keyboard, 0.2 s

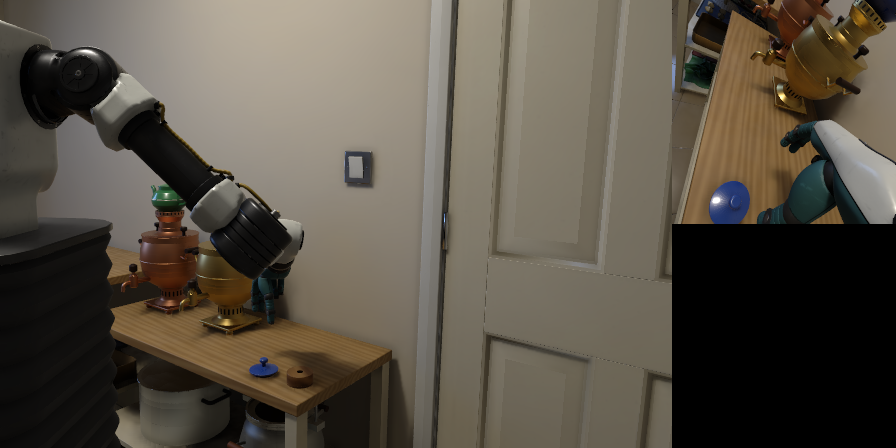R -162 387 1170, 0 100 0, -42 0 91, 83, tips 15 -2 124, 24 96 126, 7 96 126, -10 40 66, -21 39 60. Base. Camera 525, 0 15 99, 100 -2 0

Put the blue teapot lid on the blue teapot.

> d1 f38 s17 e1
